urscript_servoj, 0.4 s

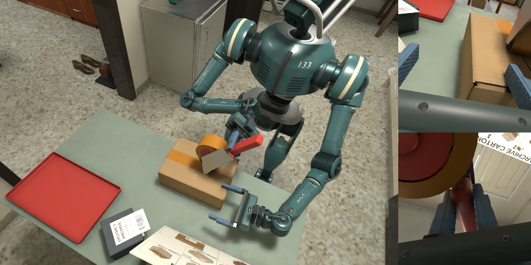R joints 42 18 -66 126 -34 -82 29, 484 -10 288, 99 13 2, -10 83 -55, 22. L joints 43 13 -30 55 -71 68 -85, 583 13 115, 12 -98 -15, -99 -12 1, 110. Torso joints 476. Base. Camera 910 78 893, -55 -28 -79, -51 86 6
servoj([0.7328, 0.3146, -1.1490, 2.1986, -0.5891, -1.4228, 0.5001]) # right
rq_move(205) # right
servoj([0.7485, 0.2251, -0.5204, 0.9612, -1.2399, 1.1867, -1.4846]) # left
rq_move(1) # left
set_torso([0.476])
set_base([0.000, 0.000, 0.0000])

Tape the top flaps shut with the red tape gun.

servoj([0.7923, 0.0488, -1.3218, 1.9351, -0.6863, -1.5033, 0.3619]) # right
rq_move(255) # right
servoj([0.7384, 0.2258, -0.5306, 0.9513, -1.2649, 1.1741, -1.5056]) # left
set_torso([0.475])
set_base([0.000, 0.000, 0.0001])
